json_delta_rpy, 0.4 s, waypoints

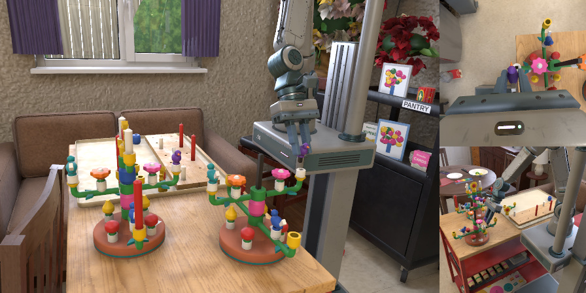R 280 388 226, -4 47 -88, 100 8 0, 22. Base. Camera 741 1062 493, -33 -89 -32, -94 33 4

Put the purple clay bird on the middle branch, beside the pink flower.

{"arm": {"position": {"x": 3.3, "y": 9.0, "z": -1.3}, "rotation": {"roll": 0.5, "pitch": -0.1, "yaw": -0.4}, "grip": 0.00}, "base": {"forward": 0.0, "left": 0.1, "turn_left": 0.0}}
